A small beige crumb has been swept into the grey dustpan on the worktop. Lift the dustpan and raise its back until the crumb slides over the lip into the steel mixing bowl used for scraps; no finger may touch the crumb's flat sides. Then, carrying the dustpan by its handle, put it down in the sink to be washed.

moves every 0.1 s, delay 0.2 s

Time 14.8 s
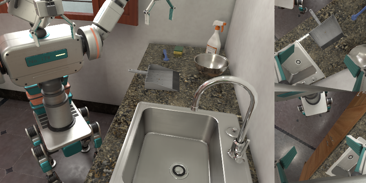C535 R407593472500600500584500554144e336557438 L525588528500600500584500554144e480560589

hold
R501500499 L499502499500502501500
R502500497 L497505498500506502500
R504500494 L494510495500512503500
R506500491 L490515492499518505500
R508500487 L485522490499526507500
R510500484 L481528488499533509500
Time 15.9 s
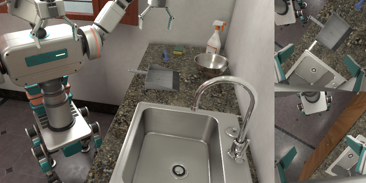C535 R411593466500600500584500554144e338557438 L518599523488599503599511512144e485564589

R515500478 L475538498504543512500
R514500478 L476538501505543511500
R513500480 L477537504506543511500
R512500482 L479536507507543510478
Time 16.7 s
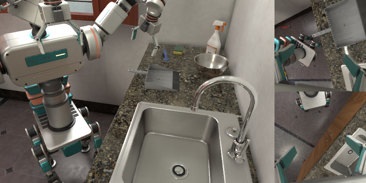C535 R420593453500600500584500554144e343559439 L502624524480592533561538430124e489565582

L491531514513542507500
L494529515514541506471e498493478
L497525514514537505500e500496479
L499520512513532503500e502498482
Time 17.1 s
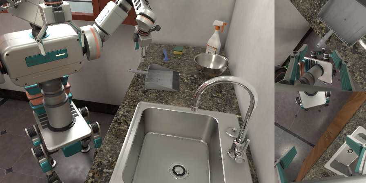C535 R421593451500600500584500554144e343559439 L498636529496584554513554417065e489563575

L501515509511525502500e504502486
L501510506508518501500e505504490
L501506504505511501500e505504494
hold
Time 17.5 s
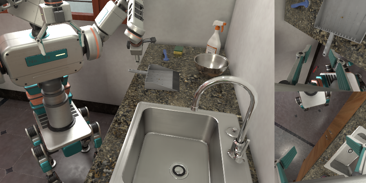C535 R421593451500600500584500554144e343559439 L498641532512576564488565425057e490563570

hold
hold
L500501500500500500500
hold
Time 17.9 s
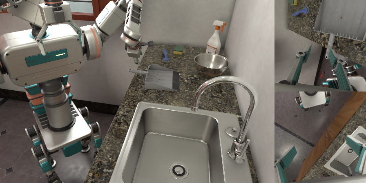C535 R421593451500600500584500554144e343559439 L499642533516574565482567428057e491564569

R501501499 L500502500
R501508498501500500500e501506498 L500507499501500500500e489495492
R503519496501500501500e502514494 L501517498501500501500e481494485
R503530495e503522488 L501527497e477497480
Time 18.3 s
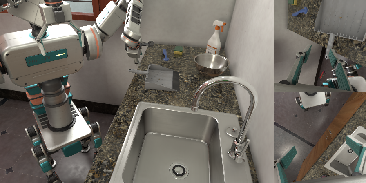C535 R421593451500600500584500554144e343559439 L499643533516574565482567428057e490563569

R502533495501500501500e502525485 L501531497501500501500e484507485
R500529500e501525485 L500529500500500500500e491515493
R498519504499500499500e500521490 L499521502499500499500e493519502
R497508506e498512496 L499510502498500499500e494513508
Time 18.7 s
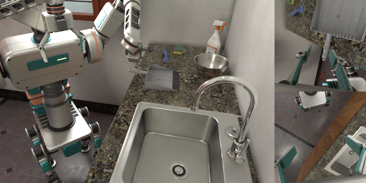C535 R422603449499600501584500554144e344567435 L499652532515573566481568429057e485565563

R497501505 L499502502e494506507
hold
hold
R500502499500500500500 L500502500
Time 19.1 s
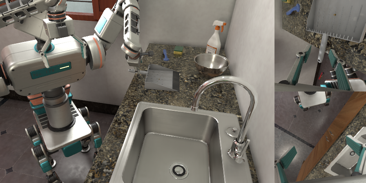C535 R421605451500600500584500554144e344570434 L499654533516575565482567428057e483568566

hold
hold
L501505503500500500486e507505503
L502512506e514511506
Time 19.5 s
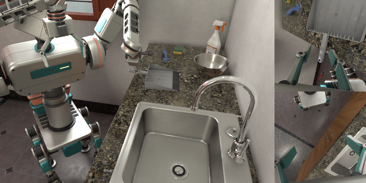C535 R421605451500600500584500554144e344570434 L499655533516574565482567428057e483568566

L506523510e527523511
L508530514e535532516
R500499501 L509533518e534533518
L508533519500500499500
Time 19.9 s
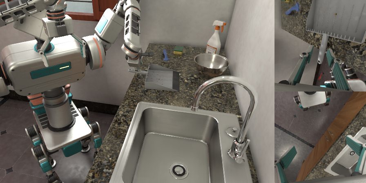C535 R421606451500600500584500554144e344570434 L500659535516574565482567428043e490573568

L507529517
L506524513
L504517510
L503511507
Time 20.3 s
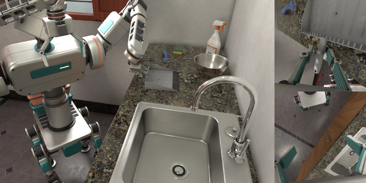C535 R421605451500600500584500554144e343570434 L502669541516574565482567428043e497581573

L501506504
hold
hold
L500500500500500500460
